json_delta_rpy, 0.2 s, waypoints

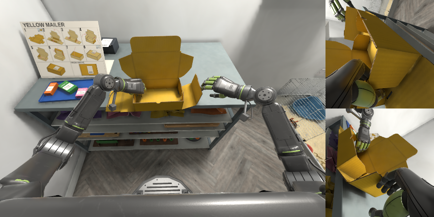R 522 -232 83, 56 31 -77, 28 81 52, 44, tips 15 18 124, 22 79 126, 4 75 125, -12 76 122, -28 78 109. L 583 119 23, 58 1 -82, -1 100 0, 0, tips 13 -42 123, 16 -55 126, 4 -52 125, -12 -48 121, -27 -49 109. Base. Head -1 54. Camera 92 -3 535, 59 -1 -81, -2 -100 0

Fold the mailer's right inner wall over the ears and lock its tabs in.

{"right": {"position": {"x": 10.0, "y": 21.1, "z": 16.0}, "rotation": {"roll": -1.5, "pitch": 0.1, "yaw": 7.5}, "thumb": {"thumb_x": -0.1, "thumb_y": -0.1, "thumb_z": 0.0}, "index": {"index_x": 0.5, "index_y": 1.3, "index_z": 0.1}, "middle": {"middle_x": 0.1, "middle_y": -0.4, "middle_z": 0.0}, "ring": {"ring_x": 0.0, "ring_y": -0.2, "ring_z": 0.0}, "little": {"little_x": 0.1, "little_y": -0.1, "little_z": 0.0}}, "left": {"position": {"x": -2.4, "y": -0.7, "z": -12.4}, "rotation": {"roll": 0.1, "pitch": 1.4, "yaw": -0.4}, "thumb": {"thumb_x": 5.5, "thumb_y": -26.9, "thumb_z": -12.8}, "index": {"index_x": 3.7, "index_y": 19.8, "index_z": -8.3}, "middle": {"middle_x": 0.6, "middle_y": 8.6, "middle_z": -4.3}, "ring": {"ring_x": 0.2, "ring_y": 1.0, "ring_z": -0.5}, "little": {"little_x": 0.0, "little_y": 0.2, "little_z": -0.1}}, "base": {"forward": 0.0, "left": -0.2, "turn_left": 0.0}}
